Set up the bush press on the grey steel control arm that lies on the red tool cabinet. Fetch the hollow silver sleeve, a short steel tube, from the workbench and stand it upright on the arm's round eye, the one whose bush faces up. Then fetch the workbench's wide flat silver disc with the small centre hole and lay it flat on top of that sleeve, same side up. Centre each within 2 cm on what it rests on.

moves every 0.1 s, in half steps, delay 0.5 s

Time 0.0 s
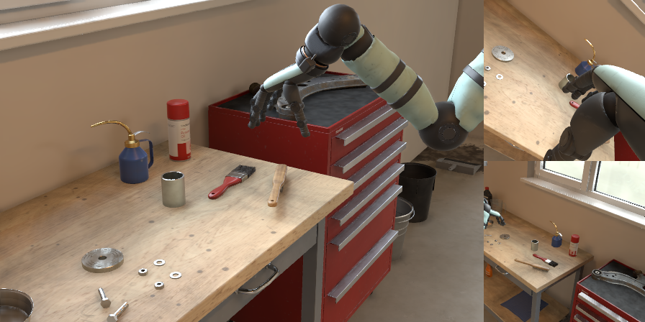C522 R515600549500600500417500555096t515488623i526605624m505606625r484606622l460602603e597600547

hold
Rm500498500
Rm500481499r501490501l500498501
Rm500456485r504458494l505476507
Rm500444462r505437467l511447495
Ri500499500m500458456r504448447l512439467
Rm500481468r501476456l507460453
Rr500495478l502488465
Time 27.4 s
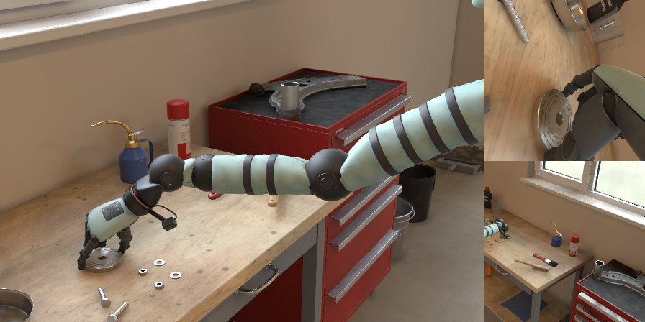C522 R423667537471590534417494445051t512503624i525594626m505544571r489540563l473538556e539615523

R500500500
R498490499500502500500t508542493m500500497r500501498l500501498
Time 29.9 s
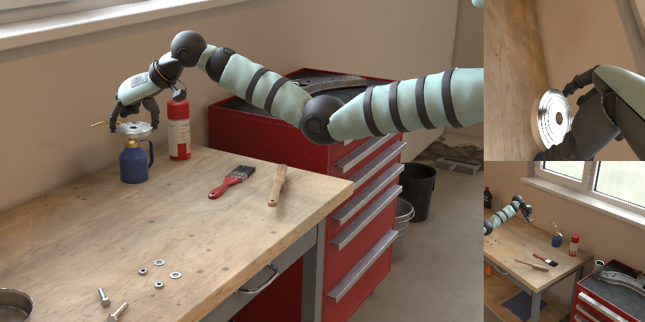C522 R435612590488590543401494485051t513503624i525594626m505545563r488542556l472540551e538595545

hold
hold
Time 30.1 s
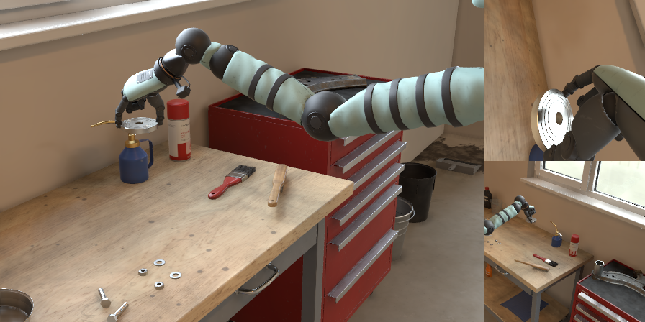C522 R438612596489590543401493488051t513503624i525594626m505545563r488542556l472540551e539594548

B501498499
B504492497
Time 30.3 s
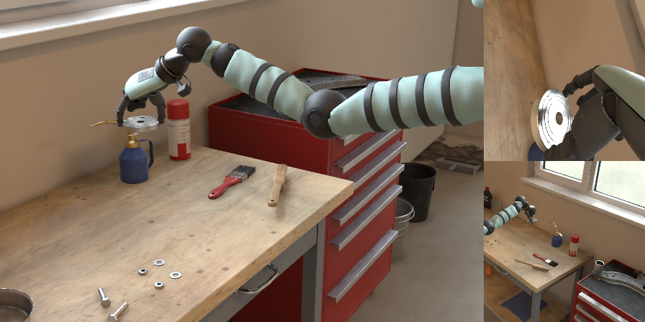C522 R438611598489590543401494488051t513503624i525594626m505545563r488542556l472540551e539594548

B507484493
B508475489
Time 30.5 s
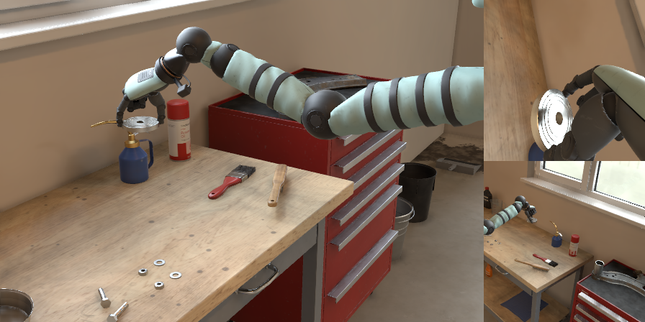C522 R438611598489590543401493488051t513503624i525594626m505545563r488542556l472540551e539594548

B509466485
B511458483
B513452480
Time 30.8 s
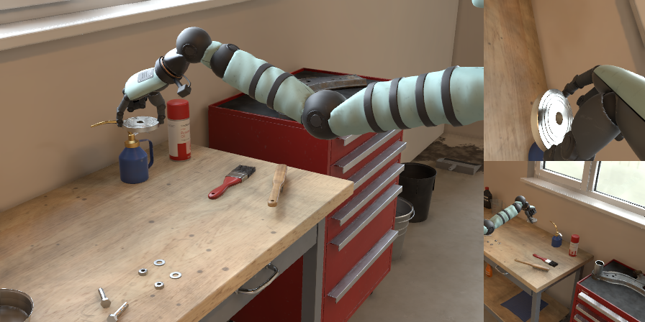C522 R438611598489590543401493488051t513503624i525594626m505545563r488542556l472540551e539594548

B515447477
B518443475
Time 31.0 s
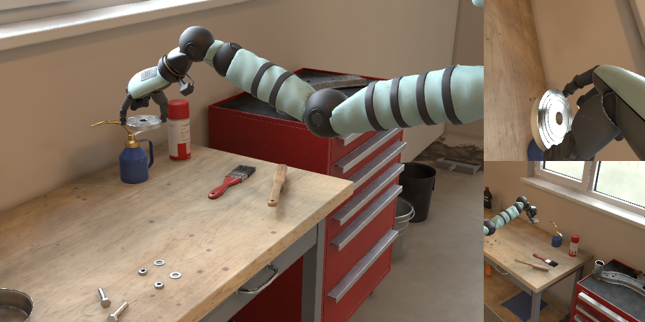C522 R440611603489590543401493489051t513503624i525594626m505545563r488542556l472540551e541594552

B520440475
B522438474
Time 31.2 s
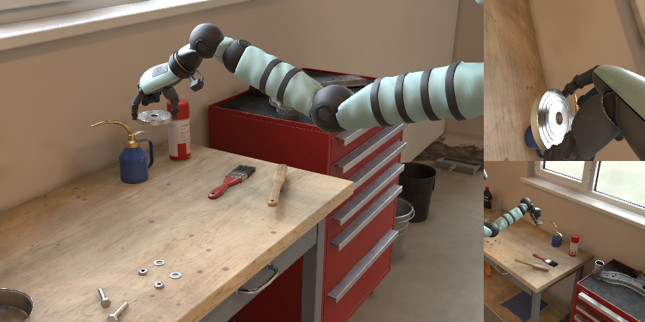C522 R447611613491590543401493492051t513503624i525594626m505545563r488542556l472540551e546594560

B524437473
Rt504542493r500501500 B525437473
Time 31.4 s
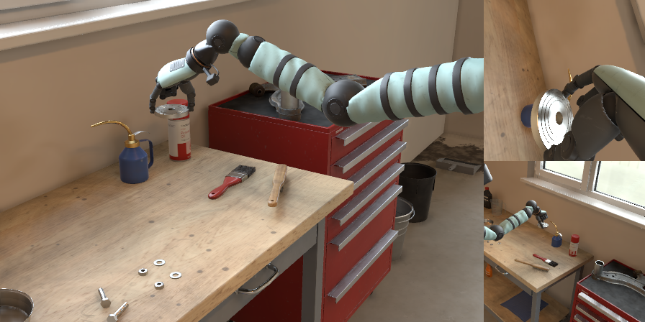C522 R456611627492590544400493495051t513503624i525594626m505545563r488542556l472540551e553594571

B526439473
B526443474
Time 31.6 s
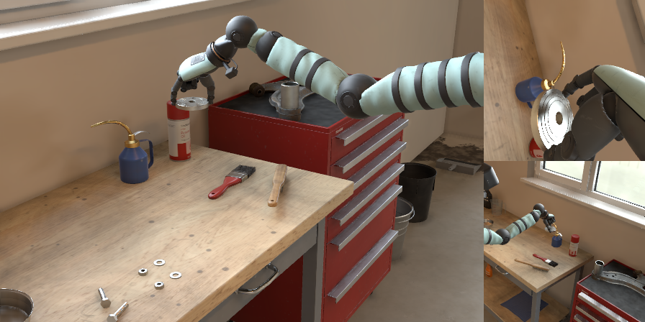C522 R468612645494590544400494499051t513503624i525594626m505545563r488542556l472540551e563594585

B525447476
B523452479
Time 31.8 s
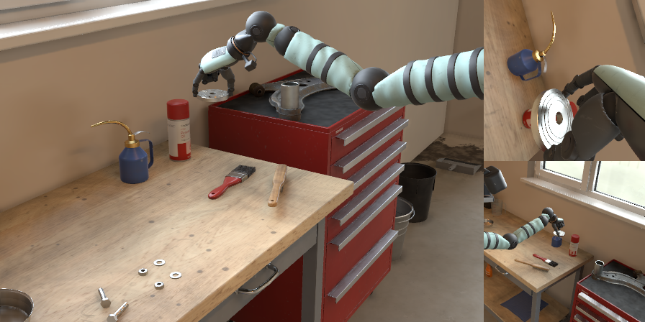C522 R481611663495590544400493503051t513503624i525594626m505545563r488542556l472540551e573594600

B521457481
B518464484
